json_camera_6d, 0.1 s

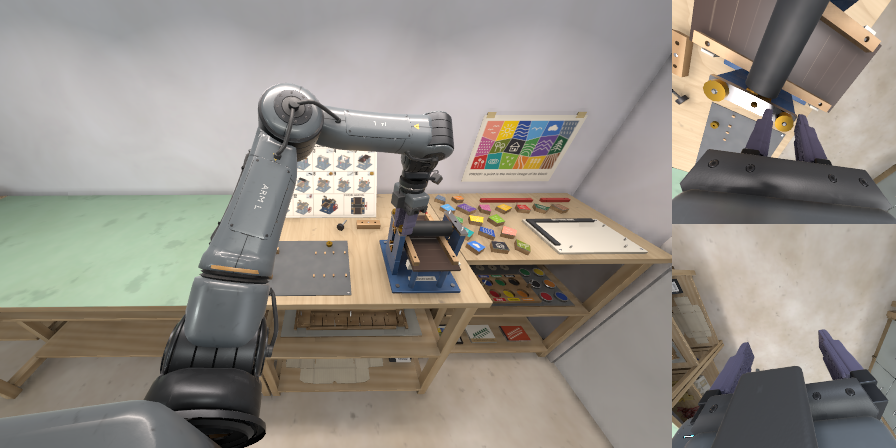R 298 504 -105, 0 80 59, 12 59 -80, 94. L 195 7 666, 0 80 60, 31 57 -76, 32. Base. Head 83 36. Camera 603, 0 -80 -59
{"right": {"position": [0.298, 0.504, -0.105], "rotation": [0.993, -0.072, 0.097, 0.121, 0.590, -0.799], "gripper": 0.094}, "left": {"position": [0.195, 0.007, 0.666], "rotation": [0.950, -0.184, 0.254, 0.313, 0.569, -0.760], "gripper": 0.032}, "base": [0.000, 0.000, 0.000], "head": [1.449, 0.636]}

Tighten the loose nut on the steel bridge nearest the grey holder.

{"right": {"position": [0.298, 0.504, -0.105], "rotation": [0.993, -0.072, 0.097, 0.121, 0.590, -0.798], "gripper": 0.094}, "left": {"position": [0.194, 0.007, 0.665], "rotation": [0.698, -0.429, 0.574, 0.716, 0.415, -0.561], "gripper": 0.032}, "base": [0.000, 0.000, 0.000], "head": [1.448, 0.637]}
